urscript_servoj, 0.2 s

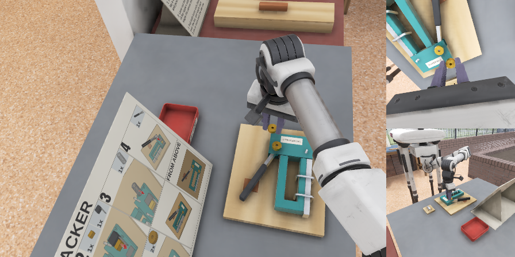R joints -53 111 82 110 68 90 -142, 684 -46 88, 0 0 -100, 99 -12 0, 20. Torso joints 535. Base. Camera 639 393 741, 28 -49 -83, -94 -33 -13
servoj([-0.9205, 1.9372, 1.4330, 1.9212, 1.1784, 1.5697, -2.4716])
rq_move(208)
set_torso([0.535])
set_base([0.000, 0.000, 0.0000])

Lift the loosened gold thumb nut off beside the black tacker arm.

servoj([-0.8466, 1.9187, 1.4816, 1.8246, 1.2223, 1.5619, -2.4513])
rq_move(254)
